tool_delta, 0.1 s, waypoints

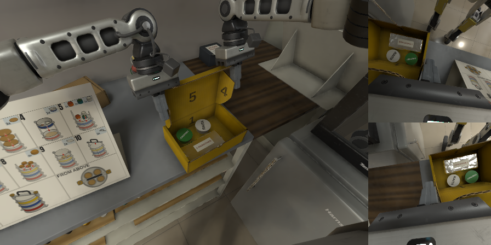R 166 327 435, 19 93 -31, -85 -1 -53, 0. L -54 328 300, 18 93 -31, -86 0 -50, 0. Base. Head -10 50. Camera 515, 0 77 64, 100 0 0

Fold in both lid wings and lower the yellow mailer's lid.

R489506513499501501501 L488494513500501499500 B500500500
